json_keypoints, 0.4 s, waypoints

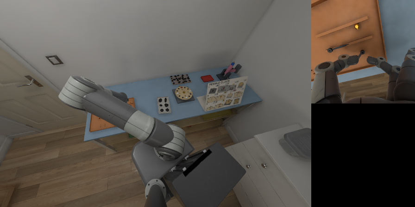R 517 82 47, 0 0 -100, -66 -75 0, 20, tips 0 -24 158, 30 122 159, 0 20 160, -30 124 157. Base. Head -34 57. Camera -1 118 941, 46 -31 -83, -56 -83 0
{"arm": {"points": [516.8, 82.4, 167.0, 529.9, 97.3, 47.0, 503.4, 67.2, 47.0], "thumb": [0.0, -23.7, 157.6], "index": [30.3, 122.3, 159.2], "middle": [0.0, 19.6, 160.0], "ring": [-30.3, 123.7, 157.5]}, "base": [0.0, 0.0, 0.000], "head": [-0.592, 0.988]}

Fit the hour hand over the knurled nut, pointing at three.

{"arm": {"points": [516.0, 83.1, 159.3, 529.8, 98.7, 39.3, 502.2, 67.3, 39.4], "thumb": [0.0, -23.6, 158.0], "index": [30.3, 125.2, 156.4], "middle": [0.0, 20.9, 160.6], "ring": [-30.3, 124.7, 156.8]}, "base": [0.3, 0.0, -0.001], "head": [-0.590, 0.987]}
